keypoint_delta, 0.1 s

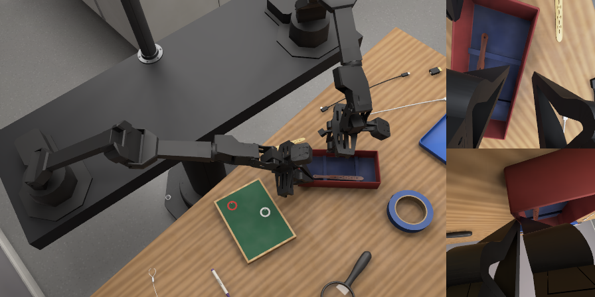R 129 1095 476, 75 66 -8, 9 2 100, 2. L 190 1071 564, -22 98 2, 9 0 100, 30. Camera 1147, -9 88 47, 99 10 0

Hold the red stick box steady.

R500500500500500504499500495 L500505499499500500499500500
